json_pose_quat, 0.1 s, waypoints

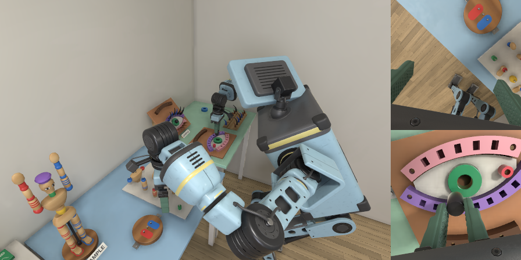R 447 -254 829, 1 -1 -100, 21 98 -1, 23. L 501 427 998, 1 0 -100, 34 -94 0, 110. Base. Camera 299 818 1492, 22 -82 -53, -97 -26 -1
{"right": {"position": [0.447, -0.254, 0.829], "rotation": [0.005, 0.103, 0.995, -0.005], "gripper": 0.023}, "left": {"position": [0.501, 0.427, 0.998], "rotation": [0.000, -0.985, -0.172, -0.007], "gripper": 0.110}, "base": [0.000, 0.000, 0.000]}

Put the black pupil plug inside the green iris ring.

{"right": {"position": [0.435, -0.232, 0.816], "rotation": [0.002, 0.104, 0.995, 0.001], "gripper": 0.000}, "left": {"position": [0.500, 0.427, 0.997]}, "base": [0.000, 0.000, 0.001]}
